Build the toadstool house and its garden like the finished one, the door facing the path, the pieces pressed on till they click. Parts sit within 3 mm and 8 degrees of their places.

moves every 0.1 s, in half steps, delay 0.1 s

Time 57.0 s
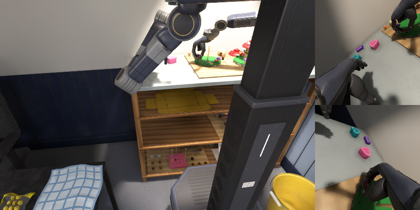C533 R563591530500600500430500571017t515531624i524563625m506563625r490541557l478541552e656531487 L507579489500600500510500401096t515512623i521394624m504394625r487393622l472396602e469575415

R505498530i499493498r499501499
R503500512503502501500
hold
hold
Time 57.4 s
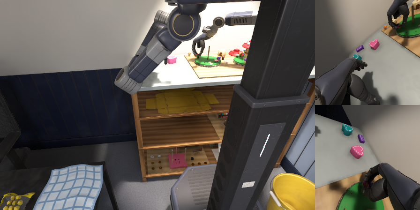C533 R564590539500600500431500573016t516532624i524563625m507563625r490542556l478542551e654531488 L507579489500600500510500401096t515512623i521394624m504394625r487393622l472396602e469575415

hold
hold
R502504499500496500500
R502510499498492501500
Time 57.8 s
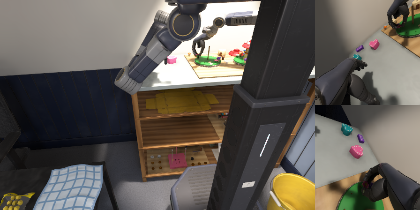C533 R564590539500600501431500573016t516532624i524563625m507563625r490542556l478542551e654531488 L507579489500600500510500401096t515512623i521394624m504394625r487393622l472396602e469575415

R502512499498492501500
R502514499500494500500
R501516497
R501514497t500510498i499495499m499495498
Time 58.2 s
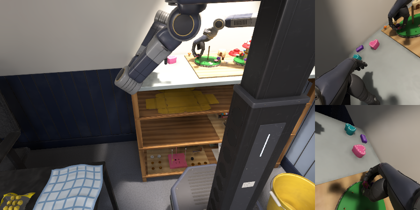C533 R564593539500600500428500569016t516532624i524563625m507563625r490542556l478542551e654533488 L507579489500600500510500401096t515512623i521394624m504394625r487393622l472396602e469575415

R501508497t500503499i500498499m500498499
Rt500499500i500501500m500501500
R502500499t500498500i500503500m501503500
Rt500497500i500504500m500504500
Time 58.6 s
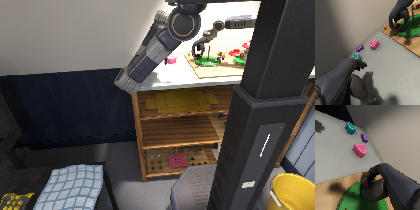C533 R564595539500600500428500569019t515530624i524564625m506563625r490542556l478542551e654534487 L507579489500600500510500401096t515512623i521394624m504394625r487393622l472396602e469575415

Rt500497500i500504500m500504500
Rt500497500i500502500m500504500r500500501l500500501
Rm500502500r500500503l500498504
Rr500499504l500499503
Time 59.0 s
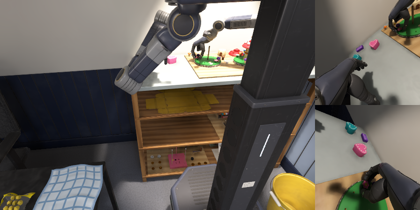C533 R564595539500600500428500569026t515527624i524568625m507568625r490542556l478542551e654535487 L507579489500600500510500401096t515512623i521394624m504394625r487393622l472396602e469575415

Rt500499500r500498507l501498505
R501496497r500500504l500500503
R501490497r500500504l500500503
R501484497t500504500i500496500m500496500r500500504l501499503
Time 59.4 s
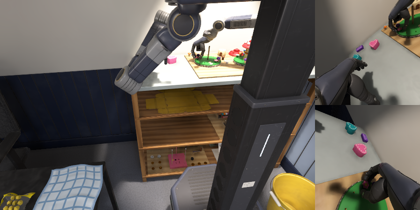C533 R564595539500600500428500569027t515526624i524568625m507569625r490541563l478540557e654534487 L507579489500600500510500401096t515512623i521394624m504394625r487393622l472396602e469575415

R501482497t500505500m500495500r500499503l501499503e499486503
R501484497i500495500m500495500
R501488497t500504500i500495500m500495500
R501492497t500504500i500495500m500495500
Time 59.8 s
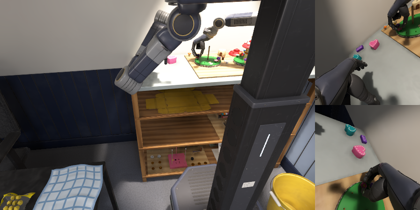C533 R564591539500600500428500569018t515530624i524563625m507564625r490540566l479539560e654532488 L507579489500600500510500401096t515512623i521394624m504394625r487393622l472396602e469575415

Rt500504500i500495500m500495500
Rt500504500i500495500m500495500
Rt500504500i500495500m500495500
R501502497t500504500i500495500m500494500
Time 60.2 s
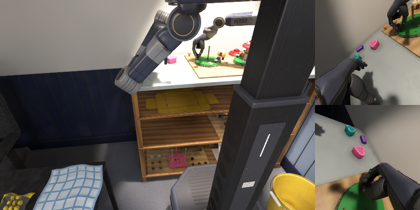C533 R564591538500600500428500569007t515535624i524557625m507558626r490540566l479539560e654532488 L507579489500600500510500401096t515512623i521394624m504394625r487393622l472396602e469575415

R501508497t500504500i500495500m500494500
R502512499t499504500i500495500
R502514499t499504500
R503518498t500501500i499499500
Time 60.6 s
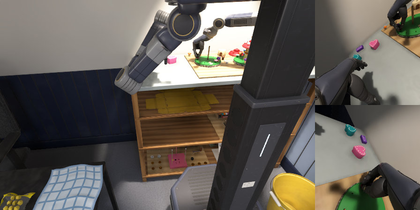C533 R563592539500600500428500569000t515539625i524551626m507551625r490540566l479539560e654533488 L507579489500600500510500401096t515512623i521394624m504394625r487393622l472396602e469575415

R503522498t500506497i499497498m499497498r500500499l500500499
R503526498t500507497r500500497l500500498
R504528499l501500497
Rr500500497
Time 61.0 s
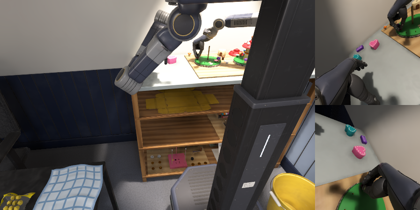C533 R563592538499600501428499569000t515539624i524550625m506549624r490540564l478539558e654533488 L507579488500600500510500401096t515512623i521394624m504394625r487393622l472396602e469575415

Rr500501498l501501498
hold
R503524501
R502512499
R503498498500500500500i499499500r500500499l500500499
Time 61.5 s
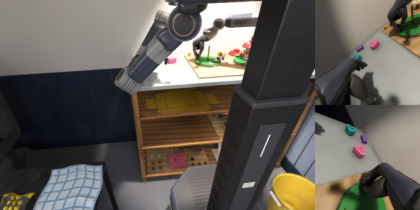C533 R563592538500600500428500569000t515540624i524550624m506549624r490541562l479540556e653533488 L507579488500600500510500401096t515512623i521394624m504394625r487393622l472396602e469575415

R502490499t501501500i500504501m501504501r500499500l501500500e504490499
R499484503501502502500t500491500i501513501m501514501r500500502l500500502
R497482514501508502500t500483501i501518501m500519501r500501503l500498503
R493486533500514500500i500517500m500517500r500501503l500499503
